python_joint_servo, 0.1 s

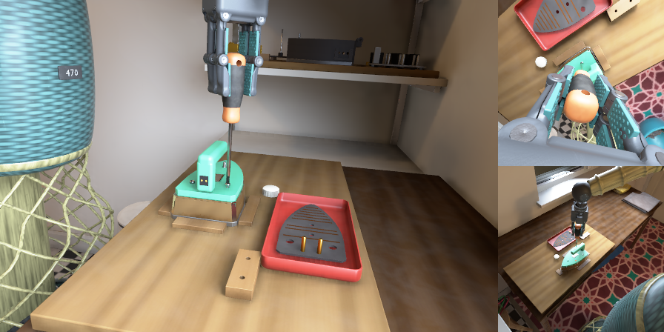R joints 136 35 52 120 -60 -67 106, 604 -99 237, 0 0 -100, -64 -77 0, 31. Torso joints 548. Camera 798 -593 280, -29 90 -31, 94 32 5
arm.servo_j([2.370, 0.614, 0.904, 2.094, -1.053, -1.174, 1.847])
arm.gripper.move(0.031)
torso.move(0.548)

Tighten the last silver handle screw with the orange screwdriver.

arm.servo_j([2.433, 0.568, 0.823, 2.093, -1.000, -1.110, 2.284])
arm.gripper.move(0.026)
